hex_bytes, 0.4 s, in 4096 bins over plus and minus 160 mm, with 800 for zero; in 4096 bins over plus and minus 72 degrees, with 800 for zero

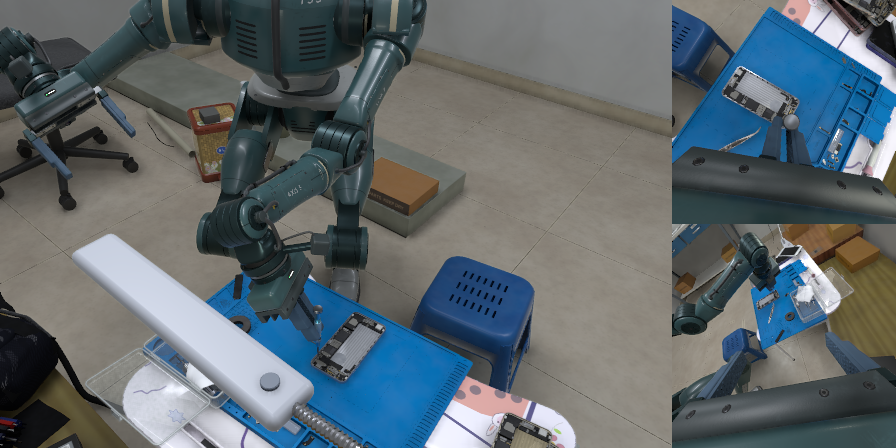R -378 441 753, 67 60 -43, -67 24 -70, 110. L -25 624 541, 47 87 -14, -28 0 -96, 9. Camera 1196, 1 61 79, 100 -2 0

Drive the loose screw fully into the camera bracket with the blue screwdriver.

8008008008008008000007B580B853805800812FFF
